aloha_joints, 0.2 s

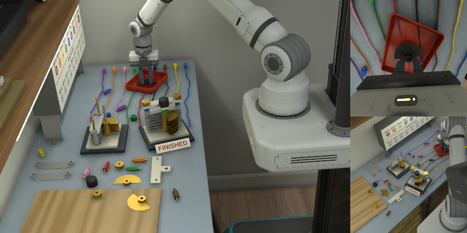R joints 46 55 82 0 42 -134, 496 -455 25, 0 0 -100, -100 4 0, 21. Torso joints 490. Base. Camera 374 1312 924, 1 -85 -52, -100 3 -6
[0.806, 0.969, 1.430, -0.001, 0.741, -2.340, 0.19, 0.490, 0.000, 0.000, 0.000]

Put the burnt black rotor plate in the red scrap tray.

[0.806, 0.976, 1.428, -0.001, 0.735, -2.340, 0.14, 0.490, 0.000, 0.000, 0.000]
